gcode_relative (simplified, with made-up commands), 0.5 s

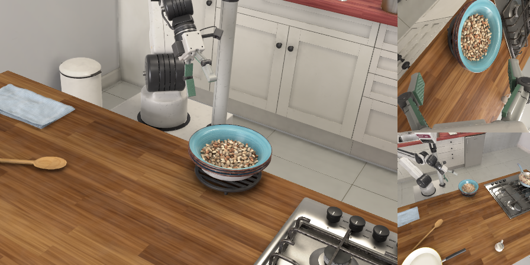R 268 290 178, 33 58 -75, 37 65 67, 126. Base. Camera 1388 941 834, -74 -43 -52, -53 84 6

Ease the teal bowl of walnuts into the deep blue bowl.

M2
